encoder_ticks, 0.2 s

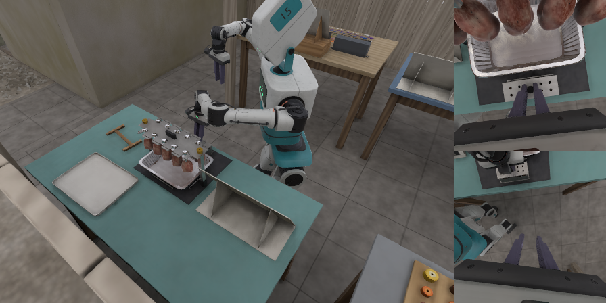R joints 125 65 -98 122 -65 101 24, 340 -270 304, 0 0 -100, 57 -82 0, 33. L joints 93 -2 -109 78 -93 81 -48, 472 -20 81, 14 18 -97, 77 -63 0, 17. Torso joints 387. Base. Camera 362 1102 1091, -3 -71 -70, -100 5 -1
3465,2784,931,3441,1311,3201,2325,33,3109,2023,809,2935,992,2968,1497,17,387,0,0,2048

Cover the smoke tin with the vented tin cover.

3465,2784,931,3441,1311,3201,2325,33,3105,2029,808,2941,987,2960,1499,0,387,0,0,2048
